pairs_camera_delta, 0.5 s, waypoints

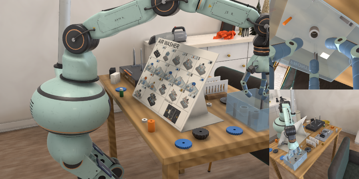R 454 16 1071, 5 94 33, -32 -30 90, 42, tips 0 -29 147, 25 15 147, -25 15 147. Base. Camera 496, -4 -94 -34

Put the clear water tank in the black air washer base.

position x=+3 y=+65 z=+23 grip=+1 thumb thumb_x=+0 thumb_y=+0 thumb_z=+0 index index_x=+0 index_y=+0 index_z=+0 middle middle_x=+0 middle_y=+0 middle_z=+0 | base forward=+0 left=+0 turn_left=+0.0
